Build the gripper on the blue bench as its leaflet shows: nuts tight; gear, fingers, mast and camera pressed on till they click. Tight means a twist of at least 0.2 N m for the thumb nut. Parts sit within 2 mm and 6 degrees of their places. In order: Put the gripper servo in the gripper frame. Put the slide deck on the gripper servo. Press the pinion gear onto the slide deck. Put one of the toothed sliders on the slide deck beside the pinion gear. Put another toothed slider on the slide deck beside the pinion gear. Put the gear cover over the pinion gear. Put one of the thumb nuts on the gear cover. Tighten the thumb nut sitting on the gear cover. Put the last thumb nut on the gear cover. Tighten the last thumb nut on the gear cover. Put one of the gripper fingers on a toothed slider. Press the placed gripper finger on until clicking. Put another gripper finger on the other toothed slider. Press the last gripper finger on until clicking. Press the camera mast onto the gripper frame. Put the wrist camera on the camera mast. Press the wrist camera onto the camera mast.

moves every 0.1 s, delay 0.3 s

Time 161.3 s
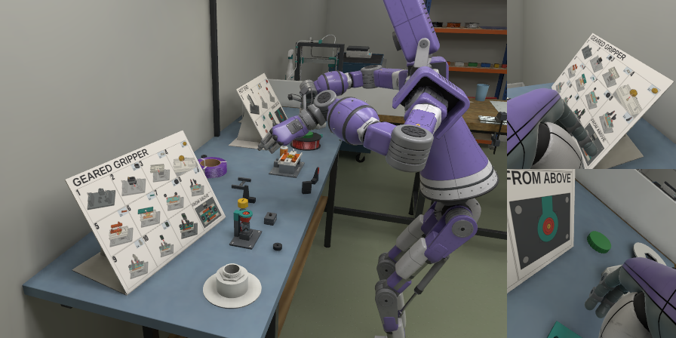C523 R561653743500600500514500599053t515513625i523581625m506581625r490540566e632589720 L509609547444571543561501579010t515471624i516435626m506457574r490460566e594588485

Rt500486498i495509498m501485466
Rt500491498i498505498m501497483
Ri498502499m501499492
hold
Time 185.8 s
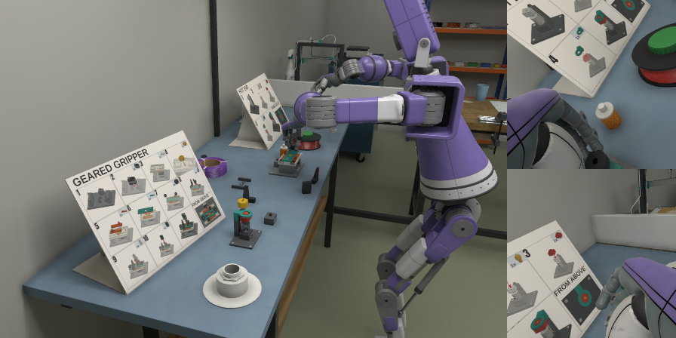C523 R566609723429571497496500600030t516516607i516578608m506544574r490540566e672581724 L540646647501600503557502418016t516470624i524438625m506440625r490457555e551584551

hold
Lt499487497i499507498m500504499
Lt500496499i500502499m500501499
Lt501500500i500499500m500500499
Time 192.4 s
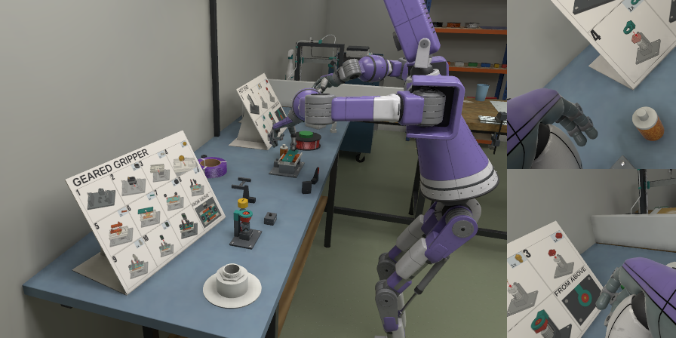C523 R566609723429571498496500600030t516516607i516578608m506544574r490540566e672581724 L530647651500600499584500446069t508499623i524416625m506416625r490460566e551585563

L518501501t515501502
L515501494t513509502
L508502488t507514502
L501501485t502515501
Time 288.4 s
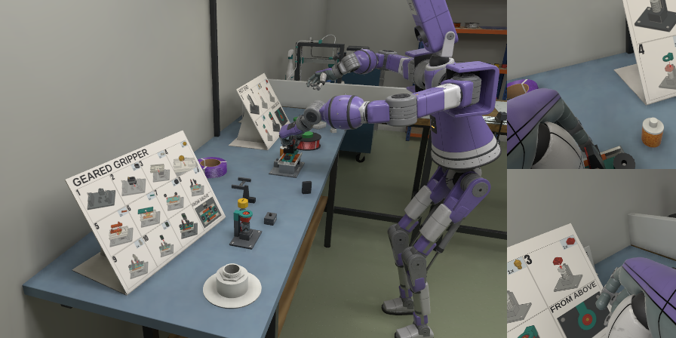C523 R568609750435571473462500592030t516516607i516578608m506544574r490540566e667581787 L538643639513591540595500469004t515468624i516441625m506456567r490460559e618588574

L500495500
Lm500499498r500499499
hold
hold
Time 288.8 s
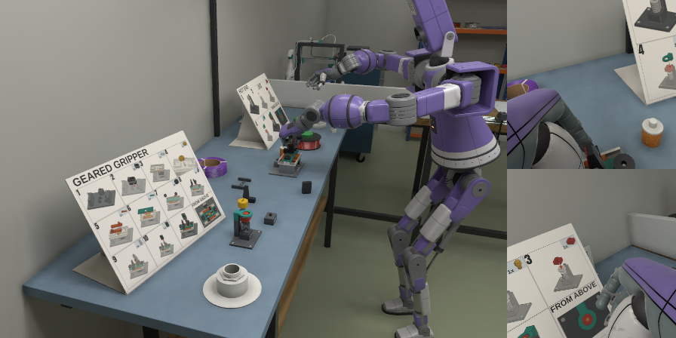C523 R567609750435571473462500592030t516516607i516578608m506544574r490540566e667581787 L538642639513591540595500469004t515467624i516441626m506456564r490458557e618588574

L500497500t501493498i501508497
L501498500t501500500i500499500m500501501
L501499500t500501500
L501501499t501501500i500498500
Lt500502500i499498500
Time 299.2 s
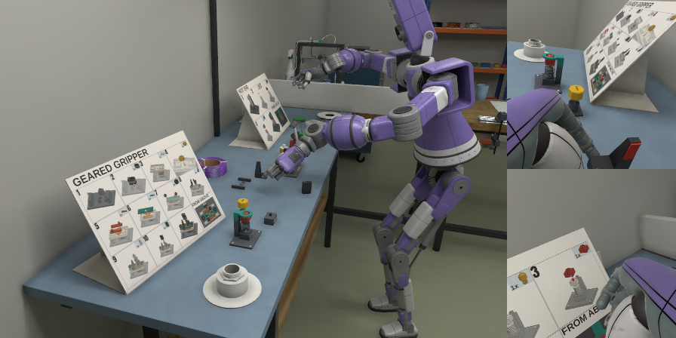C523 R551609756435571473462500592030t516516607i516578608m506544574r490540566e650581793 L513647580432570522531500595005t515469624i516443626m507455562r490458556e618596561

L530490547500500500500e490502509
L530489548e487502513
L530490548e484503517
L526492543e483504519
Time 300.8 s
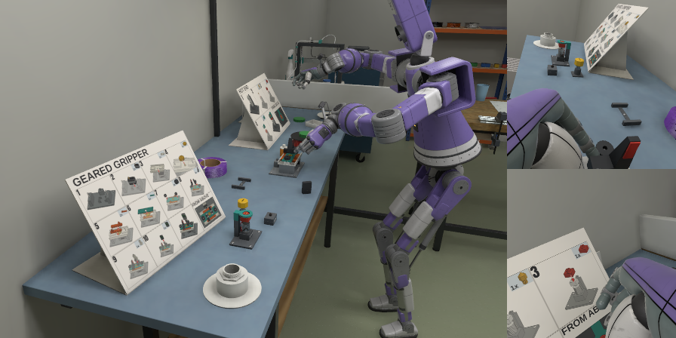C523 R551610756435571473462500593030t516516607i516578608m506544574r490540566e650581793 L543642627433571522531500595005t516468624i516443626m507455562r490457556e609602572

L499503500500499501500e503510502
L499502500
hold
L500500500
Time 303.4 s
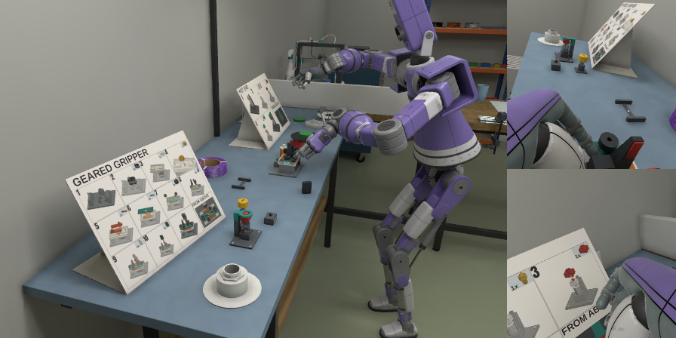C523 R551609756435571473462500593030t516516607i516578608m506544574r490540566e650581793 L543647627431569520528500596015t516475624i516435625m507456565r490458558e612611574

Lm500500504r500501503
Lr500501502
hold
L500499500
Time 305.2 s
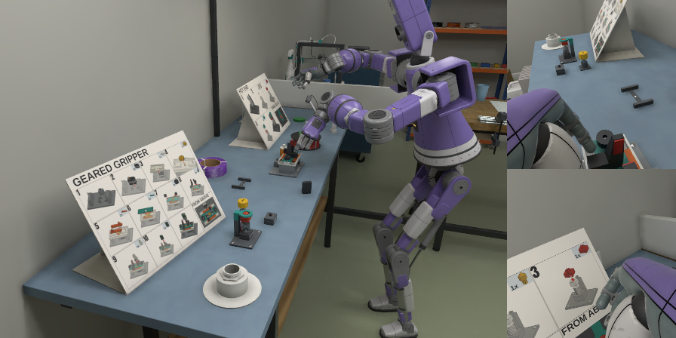C523 R551609756435571473462500593030t516516607i516578608m506544574r490540566e650581793 L543642630456589513530500596016t515475624i515431625m507457574r490460566e603604582

hold
hold
hold
L499501500
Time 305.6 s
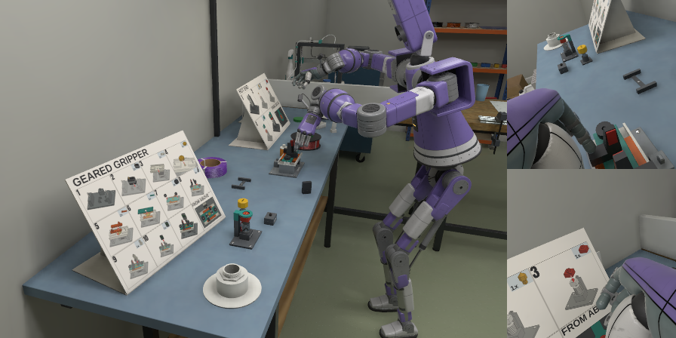C523 R551609756435571473462500593030t516516607i516578608m506544574r490540566e650581793 L543642633475596508531500595016t515475624i515431625m507457574r490460566e599600588

L499502500e499495499
L500503500e499493499
L499503500e499494499
L499505500
L500507500
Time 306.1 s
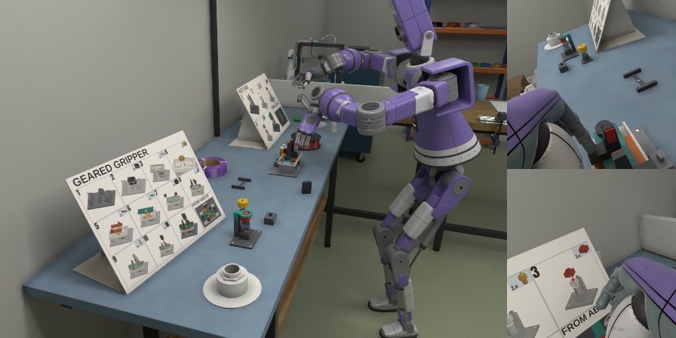C523 R551609756435571473462500593030t516516607i516578608m506544574r490540566e650581793 L543642633475597508531500595016t515475624i515431625m507457574r490460566e599600588

L501508501
L501511501
L500512501
L500512501i499500501
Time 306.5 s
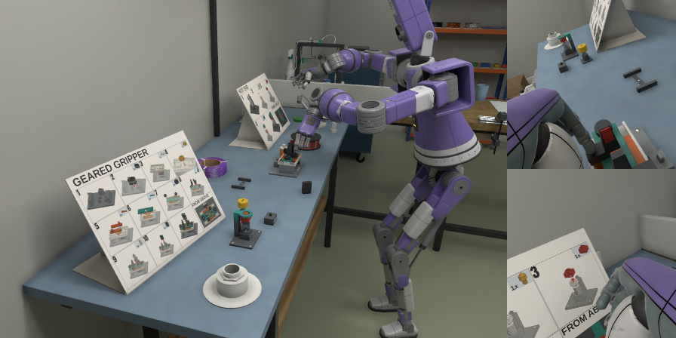C523 R551609756435571473462500593030t516516607i516578608m506544574r490540566e650581793 L543643633474596508530501595016t515475624i515432625m507457574r490460566e599598588

Li499499502
hold
hold
Li499498501
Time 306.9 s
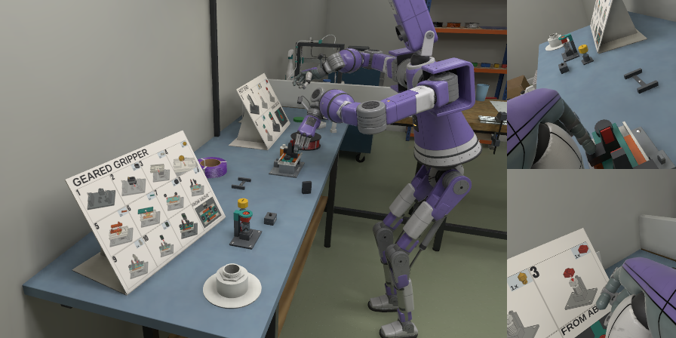C523 R551609756434571473462500593030t516516607i516578608m506544574r490540566e650581793 L543644632473596507530502595015t515475624i515433624m507457574r490460566e599599588

Li499497501
L500510502
L500507501
L500502499i499497501e501496497
L499499497e501492495
L498498492e502491492
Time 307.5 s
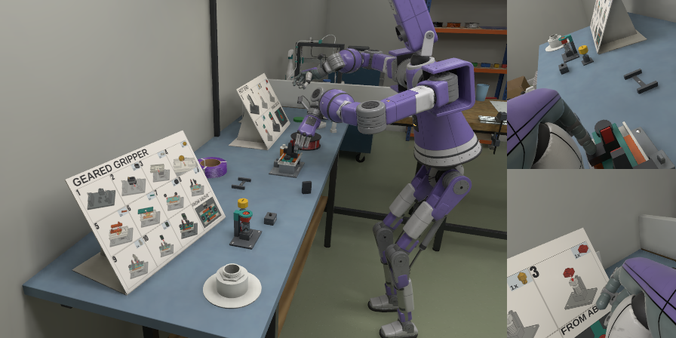C523 R551610756435571473462500593030t516516607i516578608m506544574r490540566e650581793 L543643633474596506530502595015t515475624i515432626m507457574r490460566e599599588

L498498488e503491490
L498500488i500500499
L497504492i500501499
L498508495i500501499
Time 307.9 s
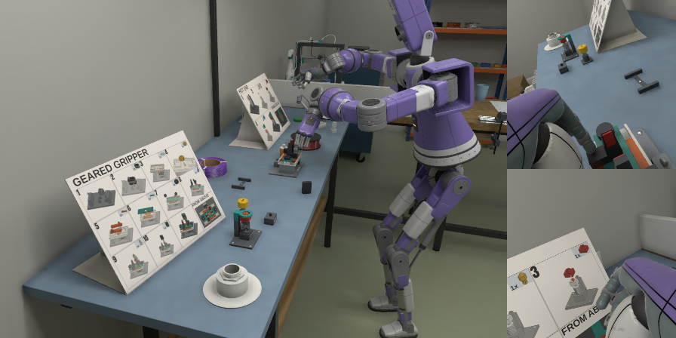C523 R551610756435571473462500593030t516516607i516578608m506544574r490540566e650581793 L543643630475597507531501595017t515475624i515430626m507457574r490460566e599596586

L499509498i500501500
L500508500
L501506500
hold
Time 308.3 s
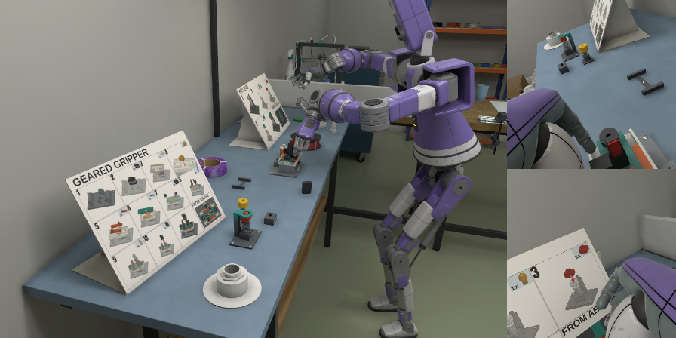C523 R551609756435571473462500593030t516516607i516578608m506544574r490540566e650581793 L542645627475597508531500595016t515475624i515431625m507457574r490460566e600595584

L500501500
hold
L500501500
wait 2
Lt500495500i500506500
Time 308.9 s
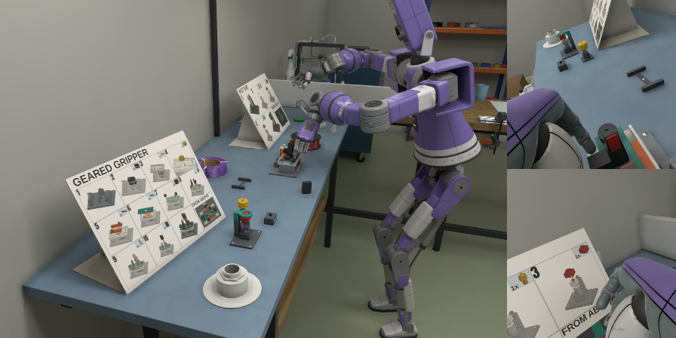C523 R551609756435571473462500593030t516516607i516578608m506544574r490540566e650581793 L542647627475597508531500595016t515475624i515432626m507457574r490460566e600597584

hold
Lt500496500i501506500
Lt500496500i501506500
Lt500496500i501506500
Lt500496500i501506500
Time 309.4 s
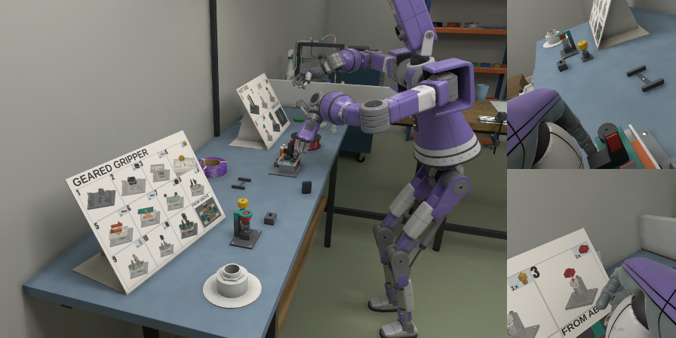C523 R551609756435571473462500593030t516516607i516578608m506544574r490540566e650581793 L542647627475597508531500595009t515471624i515437626m507457574r490460566e600597584

Lt500497499i500505498
Lt501492497i501510496m500500498r500499498
Lt501486495i502514494m500500497r500500497
Lt501485495m500500497r500500497
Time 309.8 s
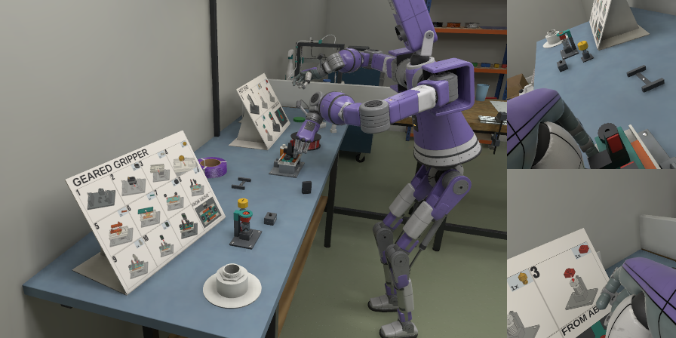C523 R551609756435571473462500593030t516516607i516578608m506544574r490540566e650581793 L542647627475596508530500595005t515469625i516441627m507457574r490460566e600597584

Lm500500497r500500497
Li502514495m500500497r500500497
Lm500500497r500500497
Lm500500497r500500497
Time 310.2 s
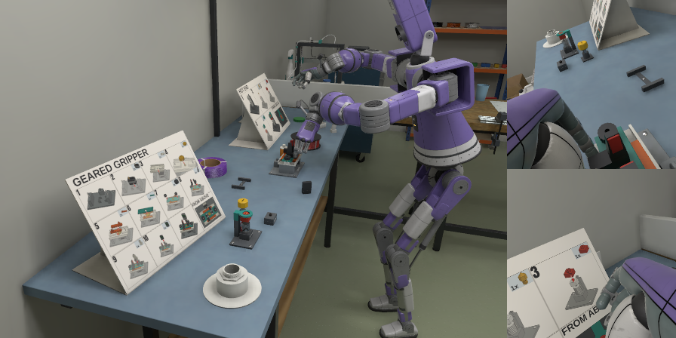C523 R551609756435571473462500593030t516516607i516578608m506544574r490540566e650581793 L542647627475597508531500595004t515468624i516442625m507457571r490460563e600597584

hold
L500499500m500500497r500499498
L500498500
L500496500
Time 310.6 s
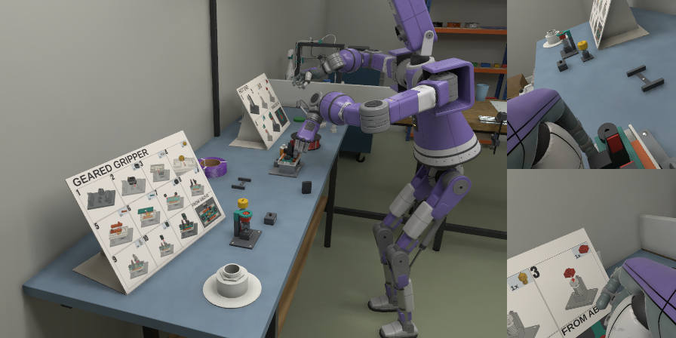C523 R551609756435571473462500593030t516516607i516578608m506544574r490540566e650581793 L542647627475597508530500595004t515468624i516442625m507456567r490460559e600597584

L500495500m500499498r500499499
hold
hold
Lt502486496r499499499
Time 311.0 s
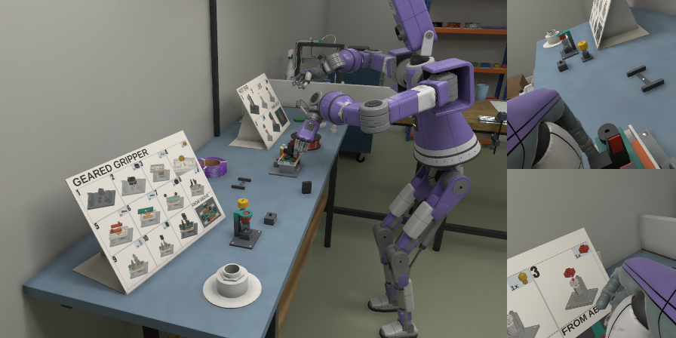C523 R551609756435571473462500593030t516516607i516578608m506544574r490540566e650581793 L542647627475597508531500595004t515468624i516442625m507456564r490459557e600597584

Rt501498504i499503505
Rt503491512i498512514
Rt500482516i499521515
Rt498477511i501522508
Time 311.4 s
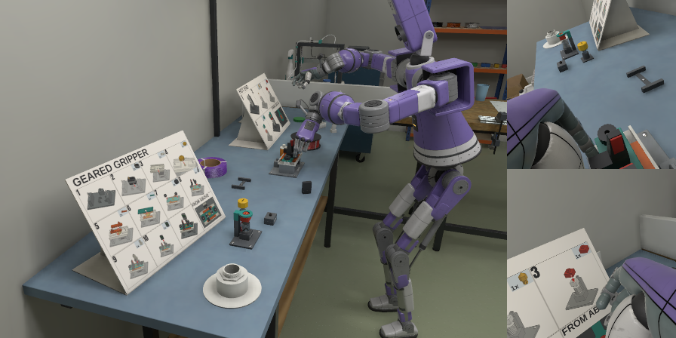C523 R551609756435571473462500593030t516516607i516578608m506544574r490540566e650581793 L542646627475597508531500595004t515468624i516442625m507455563r490457556e600597584

Rt499483504i501512502 L501496500
Rt499491500i501505500
Rt499497499
hold
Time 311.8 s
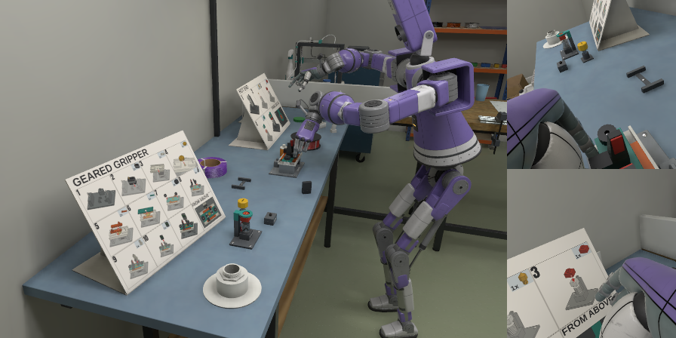C523 R551609756435571473462500593065t516494624i515604624m506544574r490540566e650581793 L542646627475597508531500595004t515468624i516442625m507455563r489457556e600597584

R500501499t500504501i500498501 L501497500t501489497i502510497
R496504496500498499500t500510501i500493501 L501498500t500496499i500504499
R490509490501495499500t500514501i500488501 L501499500t500501500i500499500
R481516482501490498500i500487500 L501500500t500501500
R473522476501487497500i500488500 L501502500t500502500i500499500
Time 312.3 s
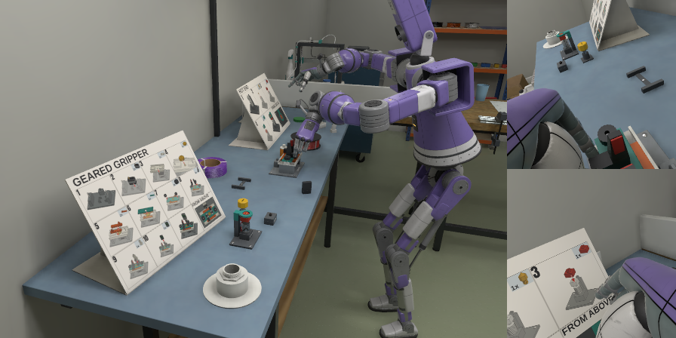C523 R551610756435571473462500593070t515489623i515604624m506544574r490540566e650581793 L542646627475597508531500595005t515468624i516442626m507455563r489457556e600596584

R470525473502486497500i500487500 Lt500502500i499498500
R471523474502487497500t500502498i500487500 L500500500t500505500i499493500m500500502r500501502
R477518479502489498500t500508500i500488500 L501494499i499492499m500500504r500501505
R485512486501493499500t500512500i500488500 L503488499m500501504r501503506
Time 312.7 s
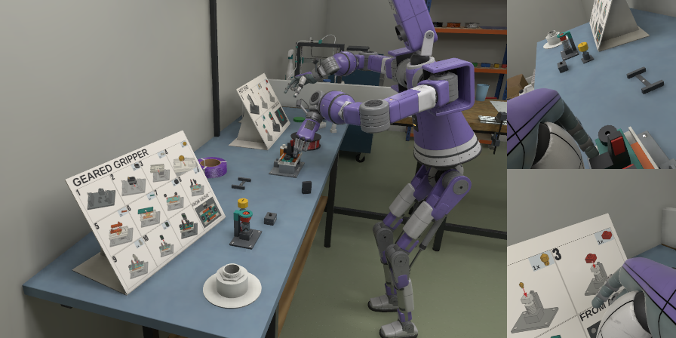C523 R545615750440573467453500588048t515504627i515590625m506544574r490540566e642583791 L542646627475596508530500595007t515470624i516440626m507455563r489457556e600596584

R494506493t500511500i500489500 L505480497m500502505r501502506e500488494
R499502498500499500500t500510500i500495500 L506472493500500501500i500499500m499501505r500501505e502478489
R500499500t500510500i500496500 L508470481501500504500m499500503e510475477
Rt500511500 L510471469503500508500m500500502r500500502e521481465
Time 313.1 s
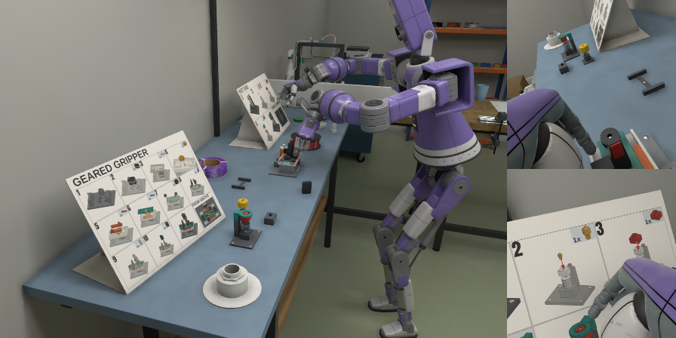C523 R534624739449576459437500578032t515511625i515572625m506544574r490540566e632587787 L542644627475596508531500595016t514475624i515432625m507456567r490459560e600596583

Rt500501499i500496499 L513475457504500510500m500500502e532489455
Rt500505498i500493498m500500498r500500498 L514477450504500512500m500500502e542492451
Rt500504500i499500500m500499500r500500501 L514479448504500513500m500500502e549493452
Rt500504500i500499500r500499500 L514478449504500513500m500499502e554495457
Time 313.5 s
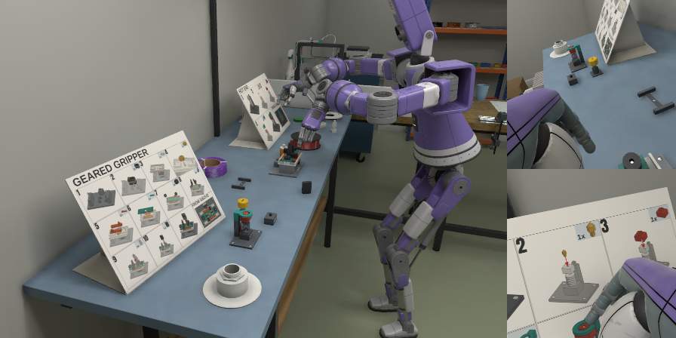C523 R533625739450576459437500577015t515524625i516565626m506544574r490540566e632587787 L545632619469595510531500595016t514475624i515431625m506457571r490460565e605587574

Rt500505499i500497499m500500497r500500497 L514479449504500512500e558498463
Rt500500501i500502501m500500501r500500501 L514478447504500513500
Rt500501500i500501500m500500501r500500501 L513480450504500512500
Rt500499501i500504501r500500502 L513481452504500512500
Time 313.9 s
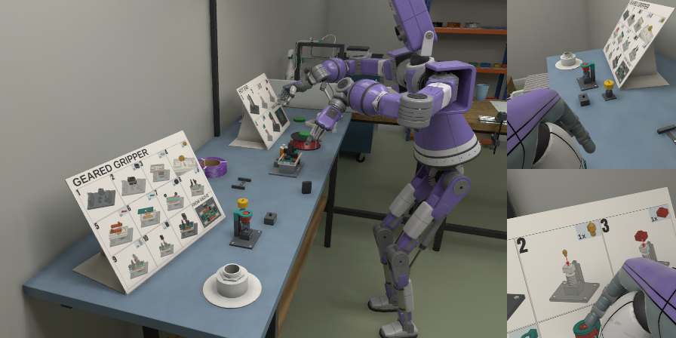C523 R533625738450576459437500577009t515529624i515562625m507543574r490540566e632588787 L551622598452586515531500595016t514475624i515431625m507457573r490460566e625584554

L510485464503500510500
L507490477502500506500
Ri499501500 L503495488501500503500
hold
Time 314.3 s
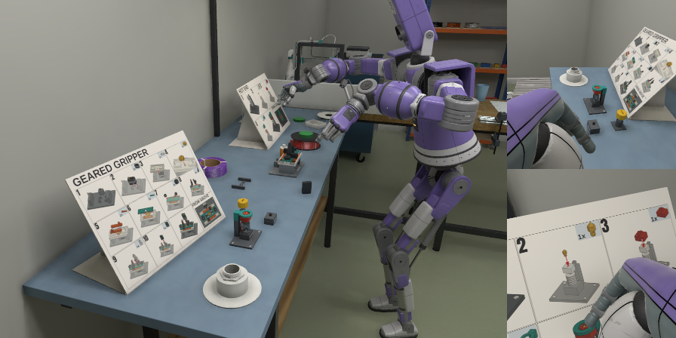C523 R533625738450576459437500577007t515530624i516562625m507543574r490540566e632587787 L556612576437575520531500595016t514475624i515431625m506456574r490460566e652582543

hold
L500500500
hold
B498503495
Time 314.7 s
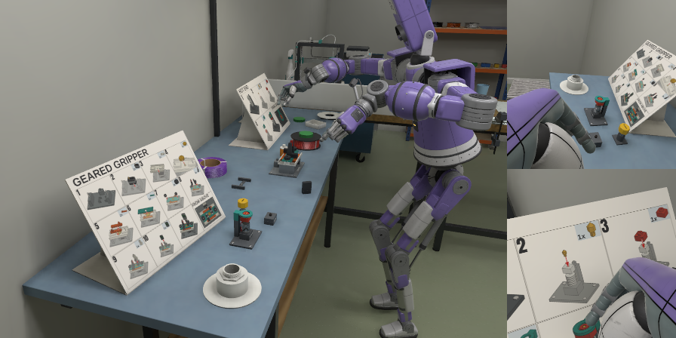C523 R533625739450576459437500577009t515529625i515564625m507543574r490540566e632587787 L558610570433571522531500595016t514475624i515431625m506456574r490460566e660581542

B494508485
B490514473
B487519463
B484524454
L500500499 B482528446
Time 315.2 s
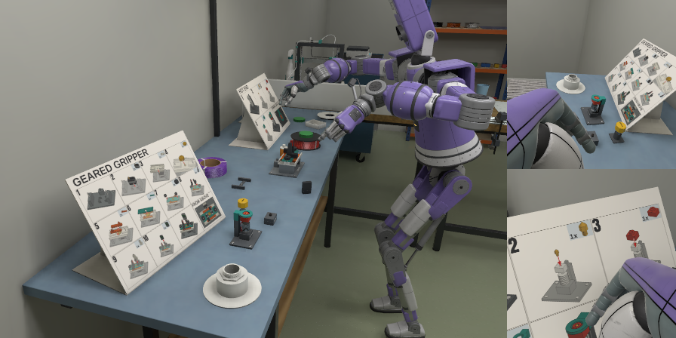C523 R537625741449576460439500579009t515529625i515564625m507543574r490540566e635587786 L556610572433571523534500594016t514475624i515431625m506456574r490460566e659581540

B480532440
B478535434
B477536431
B476538428
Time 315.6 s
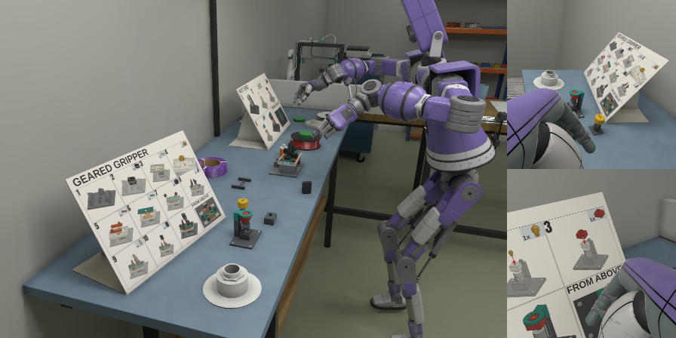C523 R556625750443576468451500587009t515529625i515564625m507543574r490540566e658587781 L551609580437571533547500588016t514475624i515431625m506456574r490460566e649581535

B476539427
B477537429
B478535433
B479533437
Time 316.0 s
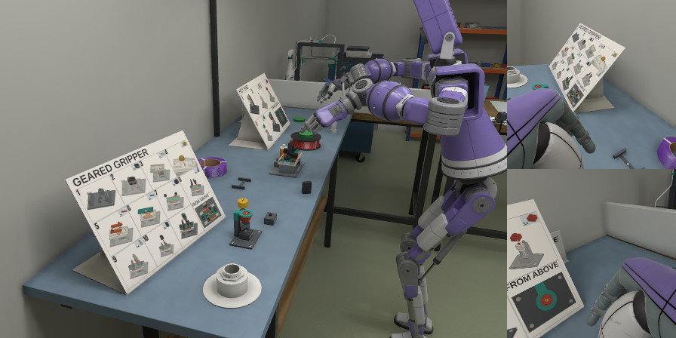C523 R587625758438576481471500596009t515529625i515564625m507543574r490540566e692587767 L546609593446571545564500576016t514475624i515431625m506456574r490460566e632581528

B482529444
B484525452
B486521461
B489516470
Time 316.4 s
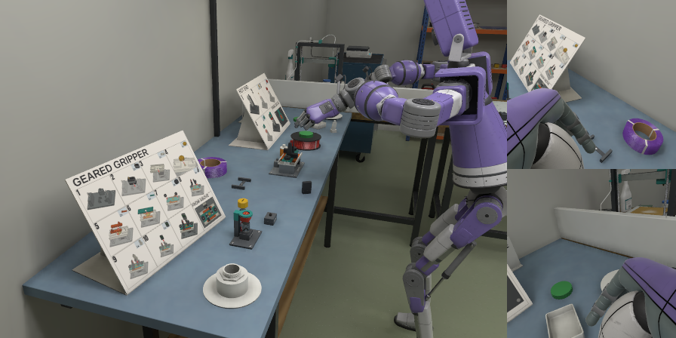C523 R616624759435576493490500600009t515529625i515564625m507543574r490540566e721587747 L543609605456571555578500562016t514475624i515431625m506456574r490460566e614581525

B493510479
B497504490
hold
hold
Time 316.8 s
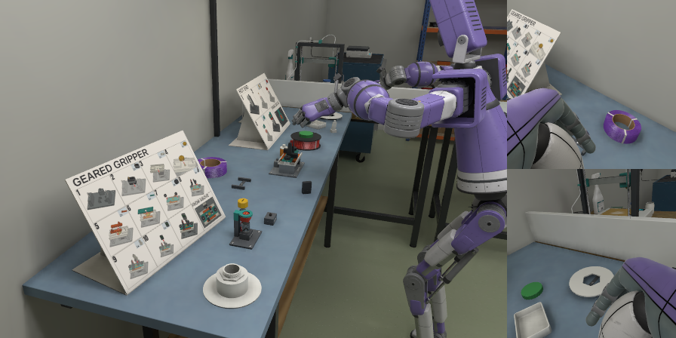C523 R631624757435576501501500600009t515529625i515564625m507543574r490540566e737587732 L542609612462571560585500553016t514475624i515431625m506456574r490460566e603581525

hold
hold
hold
hold
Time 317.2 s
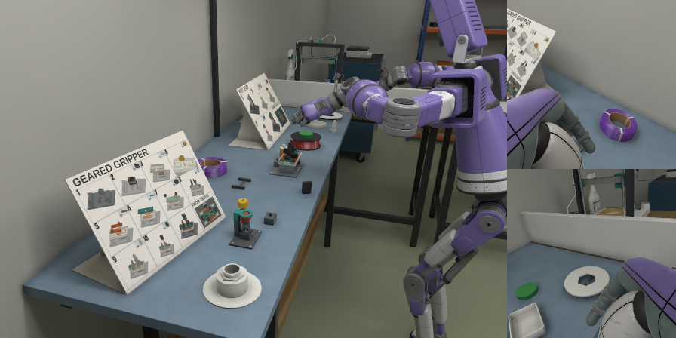C523 R633625758435576501502500600009t515529625i515564625m507543574r490540566e739587730 L542609614463571560585500552016t514475624i515431625m506456574r490460566e601581525

R493504500500498499500
R483509499500494499500
R470517498500490498500
R461523499500487497500
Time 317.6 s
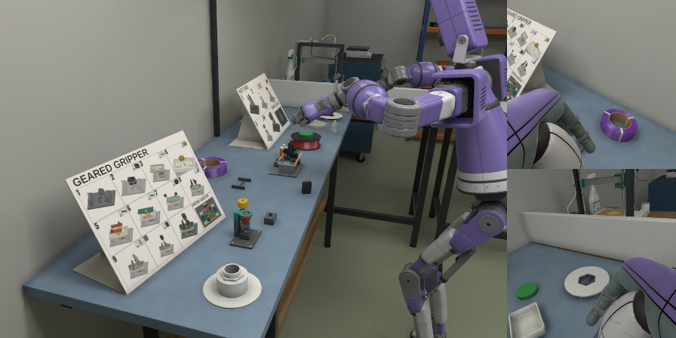C523 R633624757435576501502500600009t515529625i515564625m507543574r490540566e739587730 L542609613463571560585500552016t514475624i515431625m506456574r490460566e601581525

R457524499501486496500
R458523498501486497500
R466519498501489498500
R478513499501493498500
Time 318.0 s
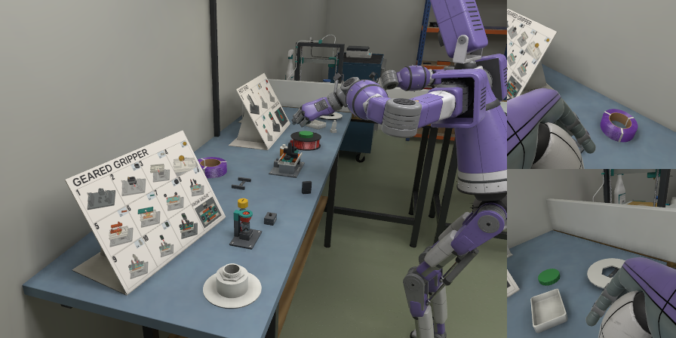C523 R619633756439579491486501599009t515529625i515564625m507543574r490540566e730590732 L542610613463571560585500552016t514475624i515431625m506456574r490460566e601581525

R490506500
R497501500500499500500
hold
hold
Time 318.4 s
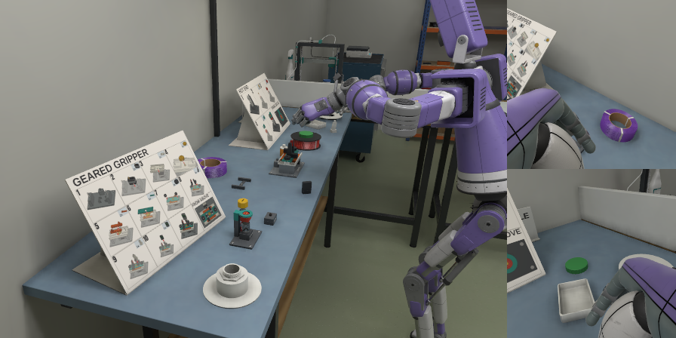C523 R607640755444581484472500596009t515529625i515564625m507543574r490540566e716594732 L542609613463571560585500552016t514475624i515431625m506456574r490460566e601581525

R497506499
R495513498
R493519497
R492520498
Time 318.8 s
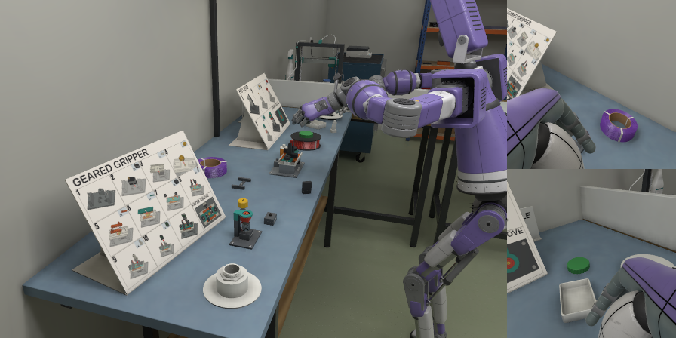C523 R607640755444581483472500596009t515529625i515564625m507543574r490540566e716594732 L542609613463571560585500552016t514475624i515431625m506456574r490460566e601581525

R493517499
R496511499
R499504499
hold
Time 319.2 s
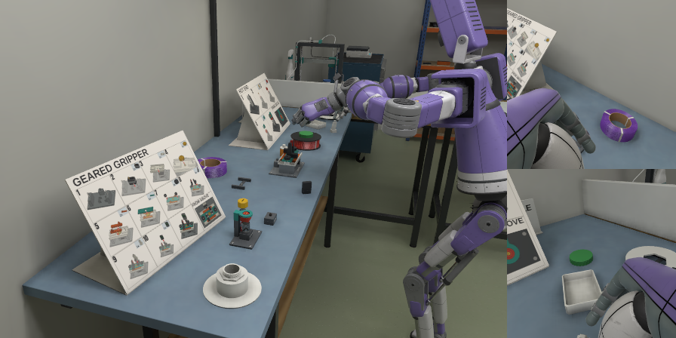C523 R603648754444581483472500596009t515529625i515564625m507543574r490540566e712598731 L542609613463571560585500552016t514475624i515431625m506456574r490460566e601581525

R499500500
hold
R500500500
Rt500503500i500498500
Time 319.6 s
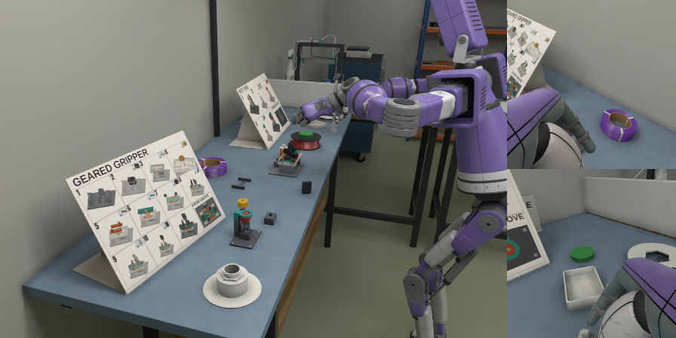C523 R603649754444581483472500596009t515529625i515564625m507543574r490540566e711599731 L542609613463571560585500552016t514475624i515431625m506456574r490460566e601581525

Rt500506500i501496500
Ri501496500
Rt500505500i501495500
Rt500505500i500496500
Rt500505500i500496500
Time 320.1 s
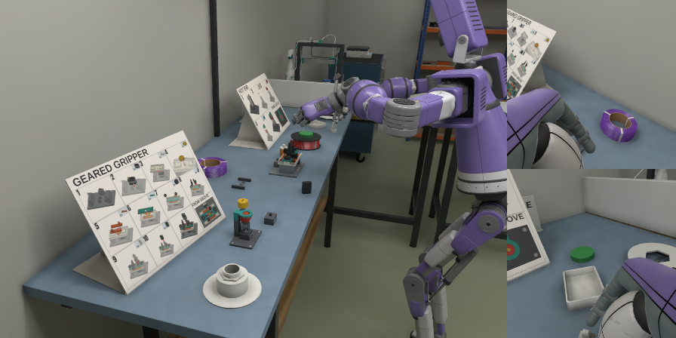C523 R603649754444581483472500596005t515532625i515562625m507543574r490540566e711599731 L542609613463571560585500552016t514475624i515431625m506456574r490460566e601581525

Rt499505500i500495500
Rt500502499i500498499
Rt500506498i501494498m500500499r500500499
Rt501510496i502491496m500500497r500500497
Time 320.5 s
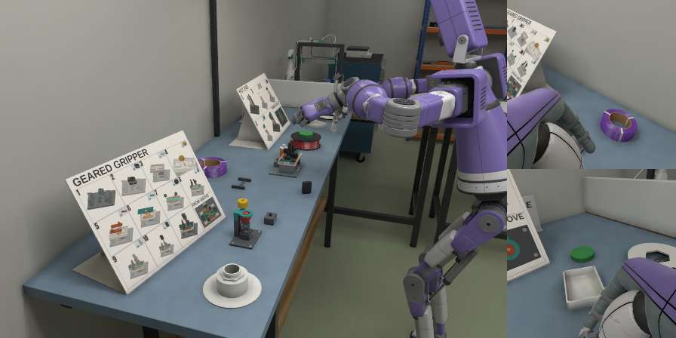C523 R603649754444581483472500596000t515538625i516557626m507543574r490540566e711599731 L542609613463571560585500552016t514475624i515431625m506456574r490460566e601581525

Rt501512496i502489496
Ri502489496m500500497r500500497
Rm500500497r500500497
Rt502511496m500500497r500500497
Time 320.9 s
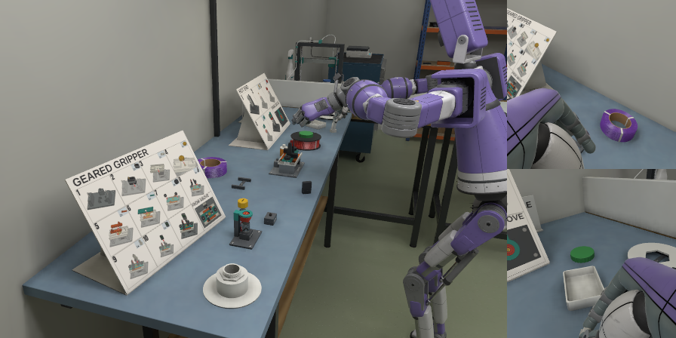C523 R603649754444581483472500596000t515539624i516556625m507543573r490540565e711599731 L542609613463571560585500552016t514475624i515431625m506456574r490460566e601581525

Rm500500497r500500497
hold
R500498500m500500497r500501497
R500494500
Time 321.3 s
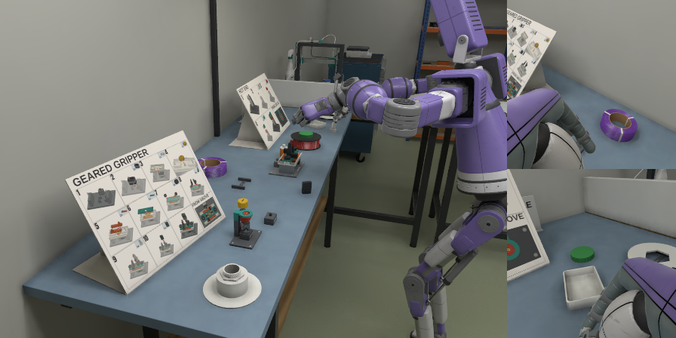C523 R603649754444581483472500596000t515540624i517556625m507543569r490540561e711599731 L542609613463571560585500552016t514475624i515431625m506456574r490460566e601581525

R500486500m500500497
R499480498500499500500m500501498r500501499e501488503
R495473493500497500500
R491472485500496500500
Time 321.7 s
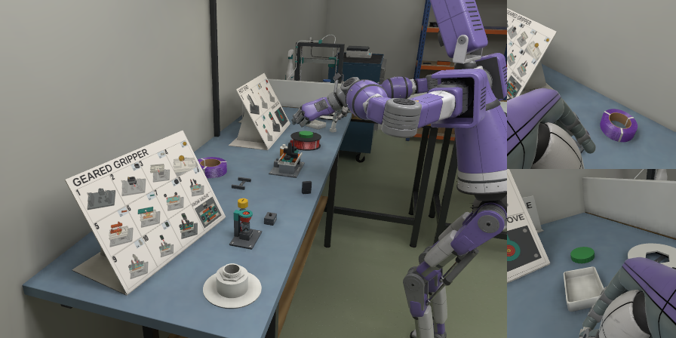C523 R603649754444581483472500596000t515540624i517556625m507544566r490541558e711599731 L542609613463571560585500552016t514475624i515431625m506456574r490460566e601581525

R483473473500493500500m500501499r500501499
R477476464500490500500
R474478460500489500500
R474479459500489500500
